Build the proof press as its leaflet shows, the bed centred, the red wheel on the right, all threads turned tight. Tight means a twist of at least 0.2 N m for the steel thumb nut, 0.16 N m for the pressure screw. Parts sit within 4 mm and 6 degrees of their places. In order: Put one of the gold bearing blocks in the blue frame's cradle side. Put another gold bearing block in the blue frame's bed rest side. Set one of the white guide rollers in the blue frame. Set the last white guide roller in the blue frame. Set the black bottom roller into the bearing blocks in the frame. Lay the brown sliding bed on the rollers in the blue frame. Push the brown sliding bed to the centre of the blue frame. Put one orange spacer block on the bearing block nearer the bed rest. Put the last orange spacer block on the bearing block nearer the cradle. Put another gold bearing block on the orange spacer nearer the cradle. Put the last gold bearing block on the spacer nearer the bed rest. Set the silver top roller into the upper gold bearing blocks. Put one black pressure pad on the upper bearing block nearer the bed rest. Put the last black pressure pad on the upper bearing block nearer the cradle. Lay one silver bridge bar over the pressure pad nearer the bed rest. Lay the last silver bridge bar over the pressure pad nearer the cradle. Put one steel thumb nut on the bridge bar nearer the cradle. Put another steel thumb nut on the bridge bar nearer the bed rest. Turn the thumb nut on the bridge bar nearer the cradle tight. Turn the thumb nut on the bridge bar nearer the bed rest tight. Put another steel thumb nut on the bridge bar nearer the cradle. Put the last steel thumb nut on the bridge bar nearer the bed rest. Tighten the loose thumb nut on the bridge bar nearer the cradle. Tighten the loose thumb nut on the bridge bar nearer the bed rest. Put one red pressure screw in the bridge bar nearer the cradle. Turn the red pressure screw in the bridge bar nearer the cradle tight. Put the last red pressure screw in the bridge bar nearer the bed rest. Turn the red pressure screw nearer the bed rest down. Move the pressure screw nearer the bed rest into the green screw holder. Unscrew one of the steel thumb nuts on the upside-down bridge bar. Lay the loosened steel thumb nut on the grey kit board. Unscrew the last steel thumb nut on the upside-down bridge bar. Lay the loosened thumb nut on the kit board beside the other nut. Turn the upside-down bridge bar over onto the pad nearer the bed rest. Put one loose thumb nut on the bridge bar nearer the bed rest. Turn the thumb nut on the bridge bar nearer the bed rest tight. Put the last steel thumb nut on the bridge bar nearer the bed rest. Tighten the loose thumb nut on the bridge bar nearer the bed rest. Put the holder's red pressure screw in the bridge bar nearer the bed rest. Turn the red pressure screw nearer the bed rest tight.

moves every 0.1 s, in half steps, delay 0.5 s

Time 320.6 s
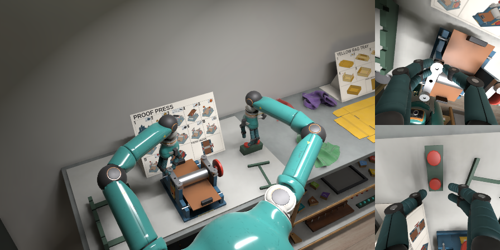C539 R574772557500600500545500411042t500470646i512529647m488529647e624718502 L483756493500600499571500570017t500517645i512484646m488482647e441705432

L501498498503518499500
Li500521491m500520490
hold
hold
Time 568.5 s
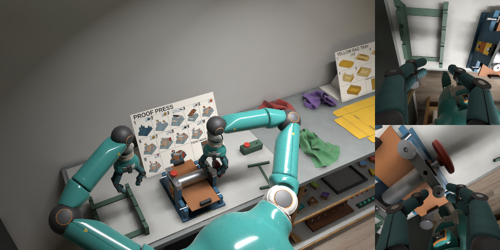C539 R527756491500600500600500501034t500474645i512525646m488525647e599706508 L448740457500600499589501545042t500530645i512471647m488471647e413708397

R503500499499392497500e495514506
R502500501500392500500
R502502501500392500500t500503500i500496500m500495500
R502502501501392498500t500511500i500489500m500488500e499514506
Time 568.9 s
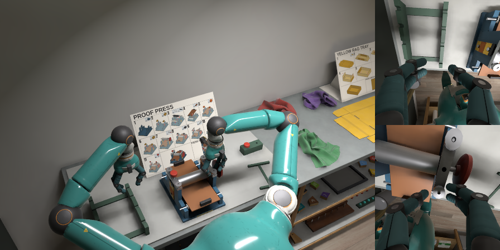C539 R527756490500600500559500581034t500474645i512525646m488525647e599710510 L448740457500600499589501545042t500530645i512471647m488471647e413708397

R502502501501398498500t500511500i500489500m500488500
R500500500501436498500t500510500i500495500m500494500
R500500500500478500500t500499500i500499500
Rt500509496i500492497m500491496
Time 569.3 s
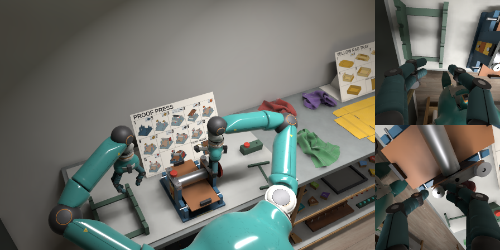C539 R528756490500600500491500600034t500474645i512525646m488525647e598712511 L448740457500600499589501545042t500530645i512471647m488471647e413708397

Rt500519491i500484494m500483493
R500500500500508500500t500524488i500481492m500479491
R498500499500548500500t500522489i500483493m500482492
R498500499500588500500t500518492i500487495m500485494e505482494
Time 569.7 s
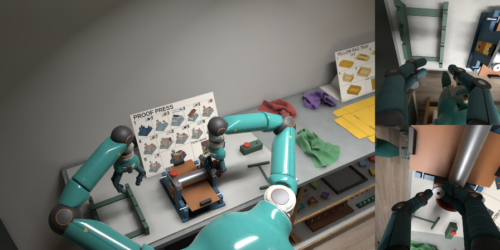C539 R528756490500600500430500571017t500482646i512517647m488516648e597715512 L448740457500600499589501545042t500530645i512471647m488471647e413708397

R498500499499606502500
R496500498499610502500
R496500498499610502500
R496500498499610502500e502482492
